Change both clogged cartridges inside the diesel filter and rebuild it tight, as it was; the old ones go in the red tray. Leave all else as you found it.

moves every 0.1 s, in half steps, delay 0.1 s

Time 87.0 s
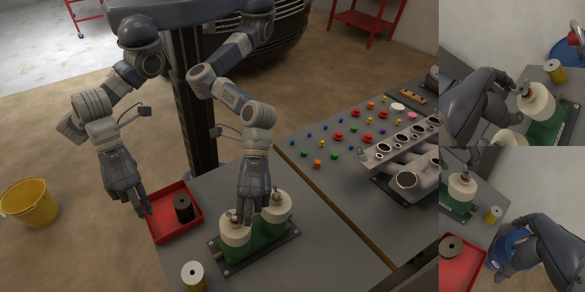C545 R440628346500600500544500410096t515488623i524606624m506606625r490540566l479539559e381623411 L505639337495597476518524595050t515486624i524422625m506420625r490460566l478461559e481609442

L499500502t500496500i500504500m500504500
L495500496504500500500t500495500i500505500m500505500
L492500488509500499500t500495500i500505500m500505500
L486500486514500497500t500496500i500505500m500505500
L481500489518498496500t500496500i500505500m500505500
L479500494520498497500t500496500i500505500m500505500
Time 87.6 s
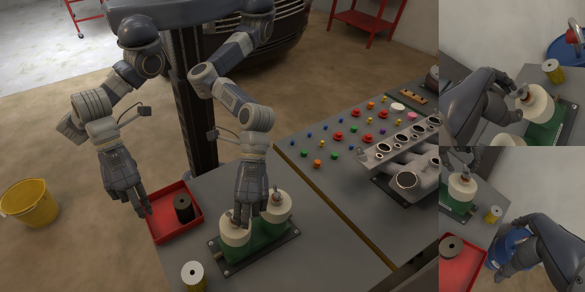C545 R440628346500600500544500410096t515488623i524606624m506606625r490540566l479539559e381623411 L503640335497598482518518597039t515481624i523427625m506426625r490460566l478461559e483607439

L481500499520498497500t500496500i500505500m500505500
L486500503518500496500t500496500i500505500m500505500
L492498504511500498500t500496500i500505500m500505500
Lt500496500i500505500m500505500
Lt500496500i500505500m500505500
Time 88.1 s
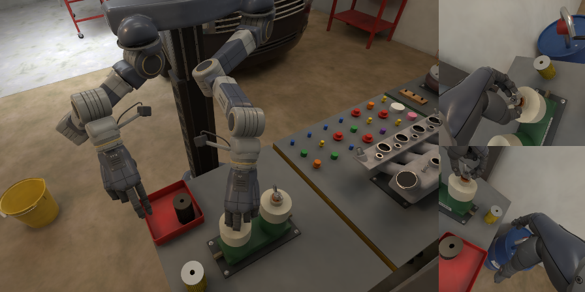C545 R440628346500600500544500410096t515488623i524606624m506606625r490540566l479539559e381623411 L499640335500600500517500598025t515475624i523435625m506434625r490460566l478461559e488602434

L500498504500500500500t500496500i500505500m500505500
Lt500495500i500505500m500505500
Lt500495500m500505500
Lt500499500i500502500m500501500
Lt500495499i499503499m500502499r500500499
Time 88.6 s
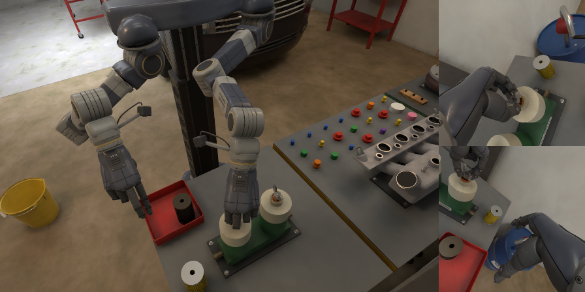C545 R440628346500600500544500410096t515488623i524606624m506606625r490540566l479539559e381623411 L498640335500600500517500599014t515470625i524441626m506441626r490460566l478461559e488602434

Lt501491497i499505498m500504497r500500497l501500498
Lt501488496i499507497m500506497
Lr500500497l501500497
Lr500500497
Ll500500498
Lr500500497l500500498
hold
Lr500499497l500499498
L500496504
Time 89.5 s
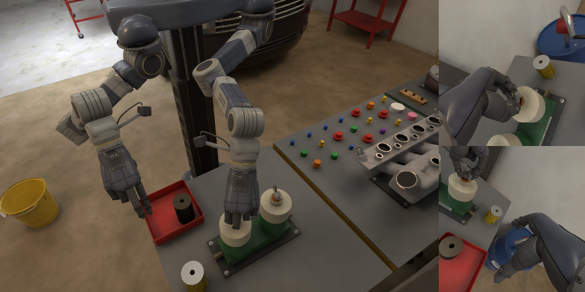C545 R440628346500600500544500410096t515488623i524606624m506606625r490540566l479539559e381623411 L499640335500600500517500599012t515468624i524441625m506441625r490460560l479461554e488602434

L500494504500494500500r500499498l500499498
L500494504500462500500
L500494504500426500500t501490497r500499498l500499498
L500494504500412500500e493506506
L501494503500412500500
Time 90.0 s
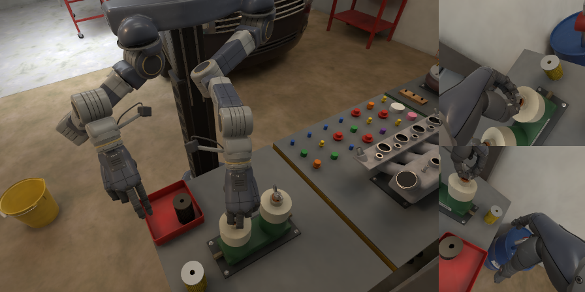C545 R440628346500600500544500410096t515488623i524606624m506606625r490540566l479539559e381623411 L498640335500600501489499599012t514468624i524442625m507440626r490459557l478459552e486604436

L503494503498424499500i499505499m499508497r499499499
L503494503498442499500
L502494505500454500500
L503494503499456502500
L502496505499462502500
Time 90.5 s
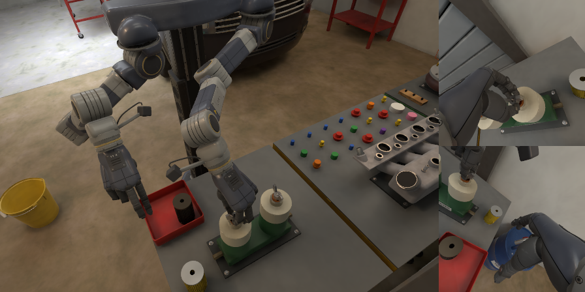C545 R440628346500600500544500410096t515488623i524606624m506606625r490540566l479539559e381624411 L498640335500600500432500573011t514468624i524443625m506440626r490457556l478459551e490601432

L502496505500478500500t504491497m500507496
hold
hold
hold
Lt500490497m500505498
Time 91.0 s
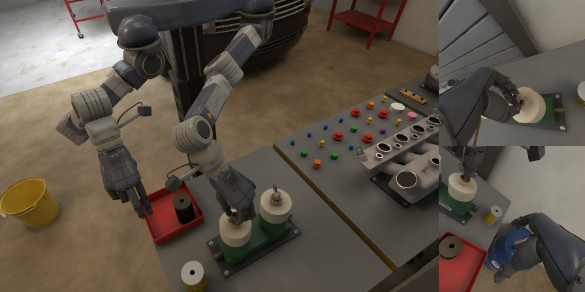C545 R440628346500600500544500410096t515488623i524606624m506606625r490540566l479539559e381624411 L499640334500600500420500560011t517468624i524443625m506442624r490457556l478459551e498594427

hold
L502498507
hold
L502498507
hold
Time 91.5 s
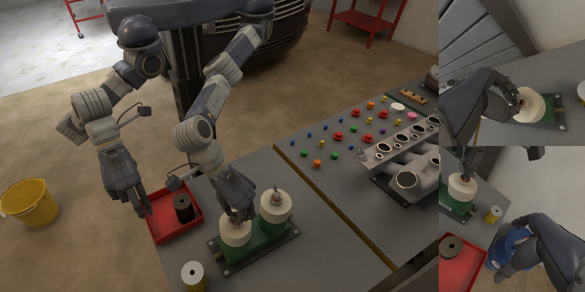C545 R440628346500600500544500410096t515488623i524606624m506606625r490540566l479539559e381624411 L499640335500600500420500560011t516468624i524443625m506441625r490457556l478459551e497594428

hold
L502484507
L504470508
L515456512498508499500
L525450518500516500500
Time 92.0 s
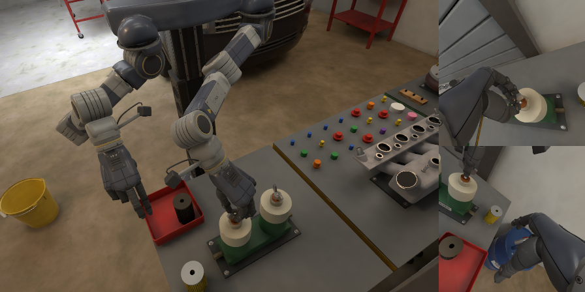C545 R440628346500600500544500410096t515488623i524606624m506606625r490540566l479539559e381624411 L499636335500600500421500561011t516468624i524443625m506441625r490457556l478459551e497594428

L538462525500524500500e455520530
L553480530500532500500
R513500500 L562492534500536500500
R527502497 L563492532500538500500
R548506492 L563492532501538498500
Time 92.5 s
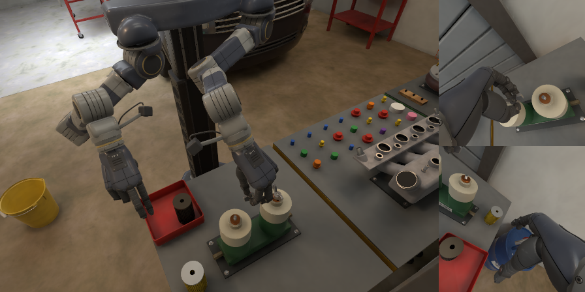C545 R441629346500600500544500410096t515488623i524606624m506606625r490540566l479539559e381623410 L511629341499600500440500580011t516468624i524443625m506441625r490457556l478459551e485601436

R571510488500498500500 L562494534499536497500
R584514487e538488450 L558494533500536500500t500490498i498505498
R590514487499496502500 L558492533500538500500
R596514485 L560492533501538498500e515482484
R596514485498498499500 L560492533501538498500
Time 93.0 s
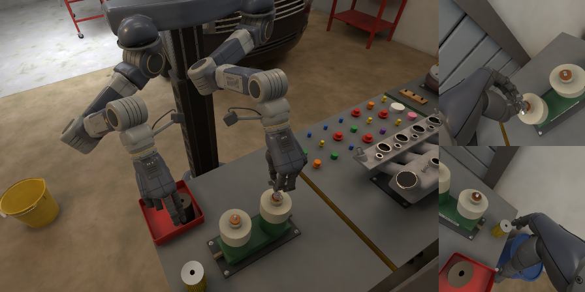C545 R462632342499600500546500411096t515488623i524606624m506606625r490540566l479539559e390621398 L528627349500600500471500596011t516469624i523443625m506441625r490457556l478459551e484602437

R595514486498498499500 L558492533500538500500
R595514486500496500500 L558494533500538500500
R593514486e564486460 L556494532500536500500
R593514486498498499500e565486464 L555494531500536500500
R580520487498498499500e557494474 L542502524500528500500
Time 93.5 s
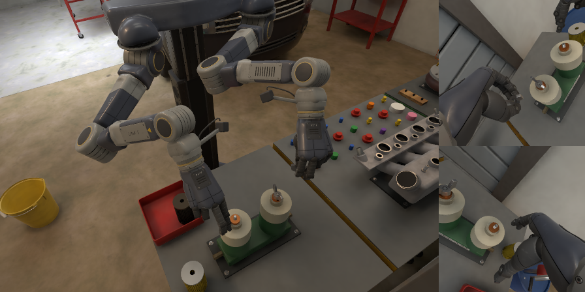C545 R488637337499600500548501412096t515488623i524606624m506606625r490540566l479539559e407618385 L543626357500600500506500600011t516469624i523443625m506441625r490457556l478459551e491598431

R561528491e544504486 L528514517500518500500
R534532496499498497500 L514514509
R510532502 L502506505
R500522504 L499500504500502500500
R499508504
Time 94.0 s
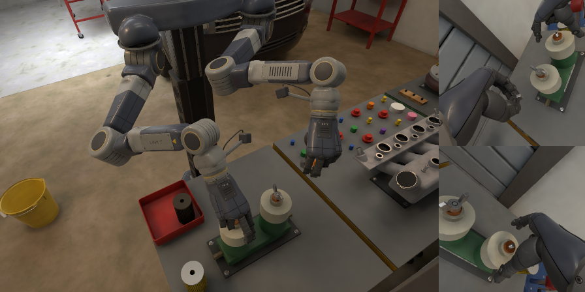C545 R499645335500600500549500413096t515488623i524606624m506606625r490540566l479539559e416620382 L548628360500600500518500598011t515469624i523443625m506441625r490457556l478459551e497597428

hold
hold
hold
Lt499490497i499504498m500505498
hold
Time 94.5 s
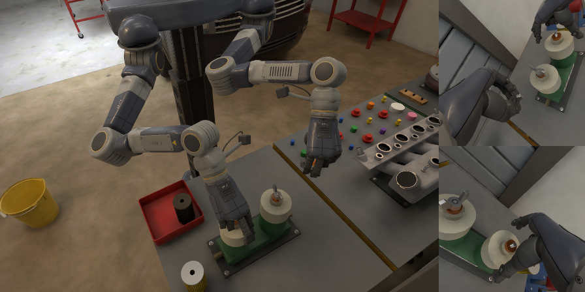C545 R499645335500600500549500413096t515488623i524606624m506606625r490540566l479539559e416621383 L549628360500600500518500598011t515469624i523443625m506441625r490457556l478459551e497597428

R500496504 L499498502
hold
hold
R501510503t500505502i500498501m500499500
R501522503t500513502i500490501m500490500
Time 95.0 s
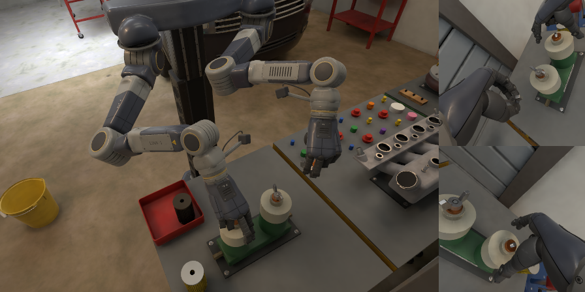C545 R499645335500600500549500413096t515488623i524606624m506606625r490540566l479539559e416621383 L548628359500600500518500598011t514468624i523443625m506441625r490457556l478459551e497597428

R499526502499502502500t500514501i500489501m500488500
R499522502i500488500m500488500
R501514503t500499501i500489500m500488500
Rt500495500i499500500m501500500 Lt502490497
R501504503502500501500t500503501i499498501m500498500r500500499l500500499
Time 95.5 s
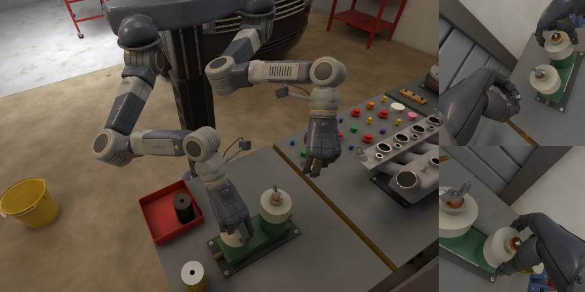C545 R499650334500600499548500412081t515496625i524591625m506592625r490540566l479539559e416623384 L548628360500600500518500598011t514468624i523443625m506441625r490457556l478459551e497597428

R500500504t501517503i499497501m500497500r500500497l500500497
R501482503t501522503i499490501m500491499
R501466503m500490499r500500497e502478488
R503440503t500516501i499488500m500489499r500500497l501501498e504466482
R502418505i500487500m500489499l501501498e508456478
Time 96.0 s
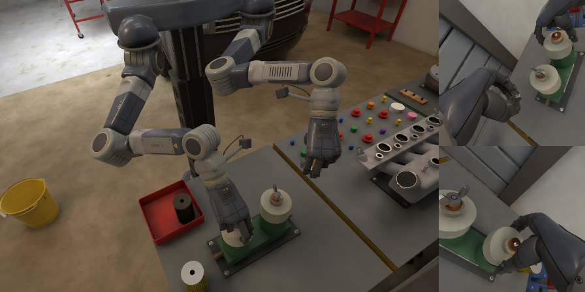C545 R499647334499600500548501412073t514504627i523592626m506591625r490540563l479539556e416622383 L548628359500600500518500598011t515468624i523442625m506441625r490457556l478459551e497597428

R500410511t501510499m500493500r500500497l501501498e510454478
R499414515t501510497i500494499m500494499r500500497l500500498e509456482
R499444519500498500500t500484497i501503499m500502500r500500505l500499505e504468489
R500478513t499489498m500504501e501490496
Rt499495499i501502500m500501501r499501505
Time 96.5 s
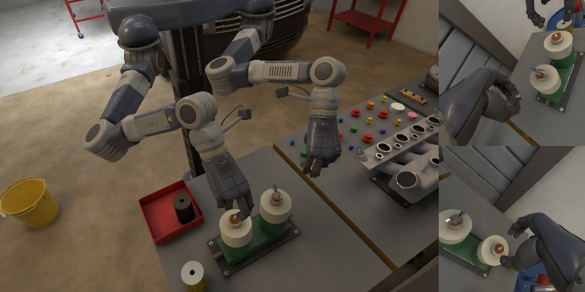C545 R499628337499600500549500413053t516512625i523580625m506581624r490540563l479539557e418611379 L548628360500600500518500598011t515468624i523442625m506441625r490457556l478459551e497597428

Rt500502499i500502500m500501500r500500502
R501498503t500499500i500502500m500502500r500500501
R501500503t500489500i500511500m500512500
R501504503t500481500i500519500m500519500
R502508501t500480499i500517500m500520500
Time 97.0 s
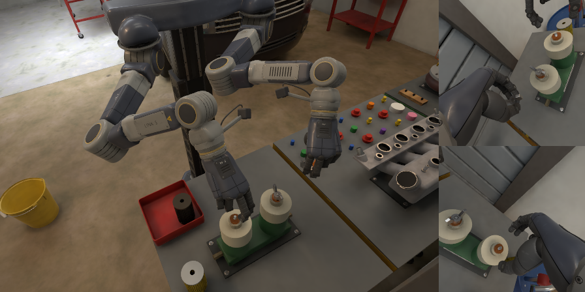C545 R499628337499600500549500413070t515504625i524589625m506589625r490540566l479539560e418611379 L548628360500600500518500598011t515468624i523442625m506441625r490457556l478459551e497597428

R501512498
R501516498i500505499
R501520498
R501524496498502499500
R501528496
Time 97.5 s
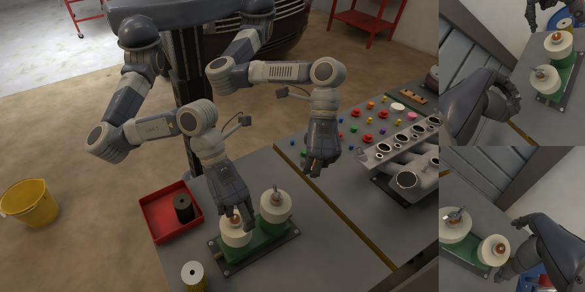C545 R499632336499600500549500413096t515488623i524605624m506606625r490540566l479539560e418613379 L548628359500600500518500598011t515468624i523442625m506441625r490457556l478459551e497597428

R503528499
R501530503
R501528503500500500500
R500524504
R500520504 Li500504499
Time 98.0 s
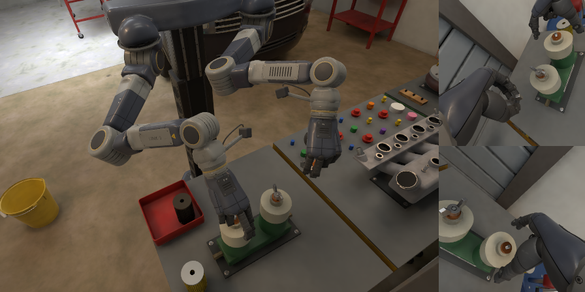C545 R499641335500600500548500412096t515487623i524606624m506606625r490540566l479539560e417618381 L548628359500600500518500598011t515468624i523442625m506441625r490457556l478459551e497597428

R501516503e497504503
R501512503
R499508502
hold
R501500503
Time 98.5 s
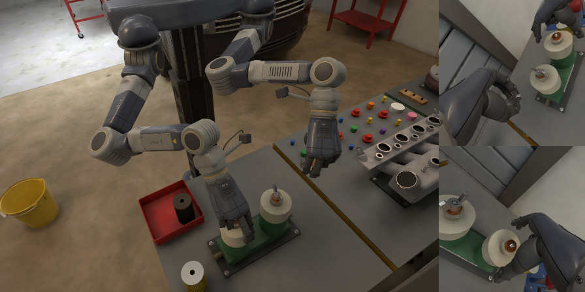C545 R499645335500600500548500412096t515487623i524606624m506606625r490540566l479539560e416620383 L548628359500600500518500598011t515468624i524442625m506441625r490457556l478459551e497597428

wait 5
R503498503
hold
hold
hold
R499510502495500496500t500511501i500494501m500494500
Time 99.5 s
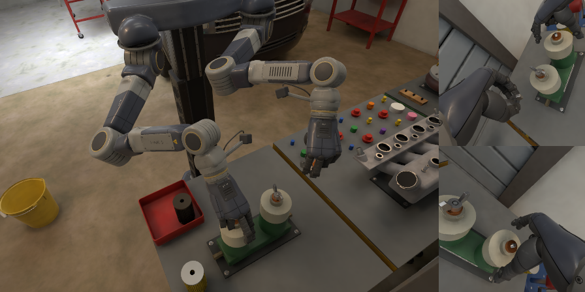C545 R499645335500600500548500412096t515487623i524606624m506606625r490540566l479539560e417620383 L548628359500600500518500598011t515468624i524442625m506441625r490457556l478459551e497597428

R499520502491500495500t500517501i500488501m500488500
R499524502489500494500t500515501i500487501m500488500
R499522502490500492500t500513500i500489500m500488500
R499516502t500501501i500489500m500488500
Rt501511501i499498500m500498500r500500499l500500499
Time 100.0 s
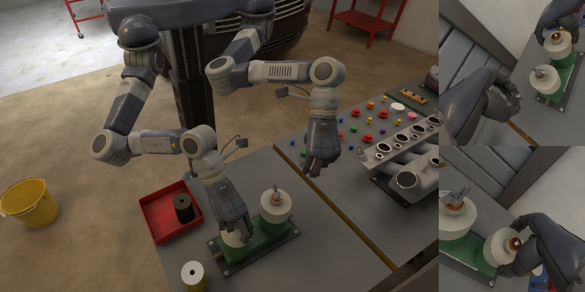C545 R499649334505600493548492413078t515500624i524593626m506593625r490540566l479539560e414626386 L548628360500600500518500598011t515468624i524442625m506441625r490457556l478459551e497597428

Rt501521501i499495501m500495500r500500497l500500497
Rt502531499i498492501m500493500
Rm500491500r500500497
Rt503528499i499489501m500490499r500500497l501501498
Rt502526499m500489499l501501498
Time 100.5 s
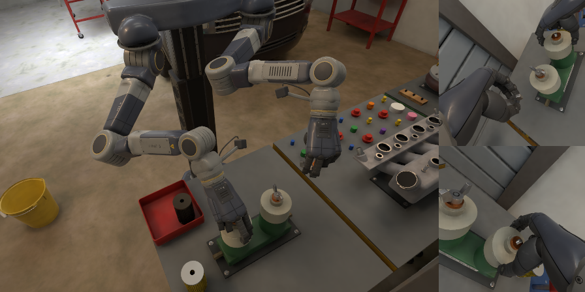C545 R499650335506600493548491413076t514501624i524593626m506593626r490540563l479539557e413627387 L548628360500600500518500598011t515468624i524442625m506441625r490457556l478459551e497597428

Rr500500497l501501498
Rr500500497l500500498
hold
Rr500501497l500500498
R502500501503500503500
R502496501508500507500
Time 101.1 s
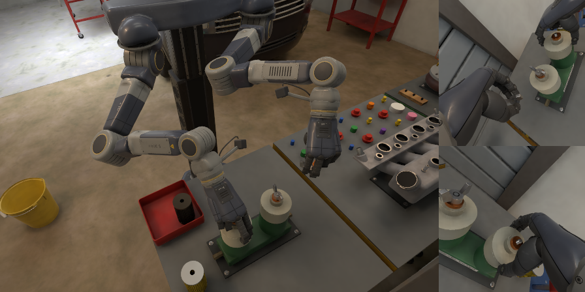C545 R499650334505600493548491413076t514501624i524592626m506593625r490540558l479540553e413627387 L548628360500600500518500598011t515468624i524442625m506441625r490457556l478459551e498597428

R502492501512500509500t503527499r499501499l500501499
R501486503512500509500
R501474503
R500462504501500503500r500502499l500501499e508472484
R502448505e504466482
